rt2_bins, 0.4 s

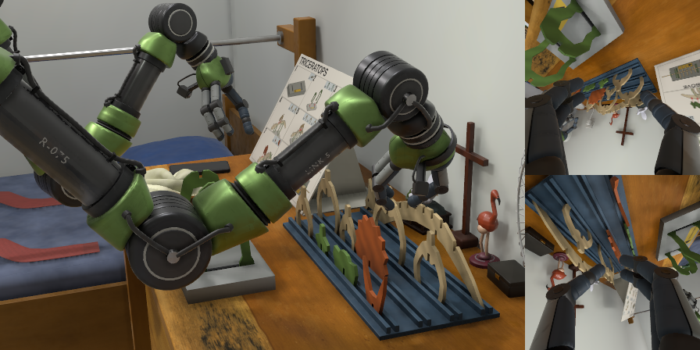R 691 -117 186, 2 55 -83, -95 28 16, 20, tips 0 -19 145, 12 18 147, -12 18 147. L 538 295 209, 23 -46 -86, 68 71 -20, 79, tips 0 49 145, 12 -48 147, -12 -47 147. Base. Camera 206 -1095 593, 25 91 -32, 96 -28 -4

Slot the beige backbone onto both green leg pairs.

0 140 137 123 129 127 135 215 128 128 128 128 128 128 128 128 128 128 128 128 128 128 128 93 128 128 128 128 128 128 128 128 128 128 128 128
